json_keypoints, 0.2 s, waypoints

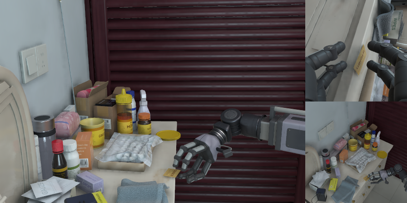R 399 -488 566, 90 -3 -44, 44 -2 90, 34, tips 18 -24 146, 18 26 146, -18 26 147, -18 -24 147. Camera 1114 213 1069, -62 -73 -27, -76 65 -2
{"arm": {"points": [291.2, -484.5, 618.8, 387.2, -487.7, 542.0, 410.8, -488.5, 590.3], "thumb": [18.4, -23.9, 146.2], "index": [18.4, 25.9, 146.4], "middle": [-18.4, 25.9, 146.5], "ring": [-18.4, -24.2, 146.9]}}

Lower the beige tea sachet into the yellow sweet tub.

{"arm": {"points": [296.2, -485.1, 618.8, 393.7, -488.3, 545.2, 414.1, -489.1, 587.1], "thumb": [18.4, -21.1, 146.3], "index": [18.4, 20.9, 146.4], "middle": [-18.4, 20.9, 146.5], "ring": [-18.4, -21.6, 146.9]}}
